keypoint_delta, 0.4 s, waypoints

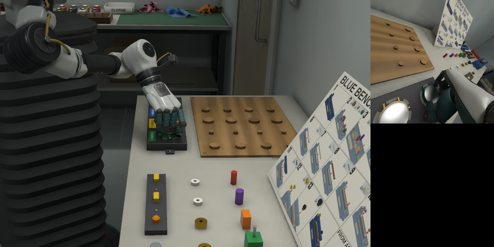R -33 525 1168, 2 100 1, 65 -1 -76, 24, tips 17 19 107, 16 73 108, 6 43 69, -10 41 61, -22 40 56. Base. Camera 551, 1 39 92, 100 -2 0

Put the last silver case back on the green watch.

R500503500503499496497499503t499501499i500498499m500500500r500500500l501500499 B500500500
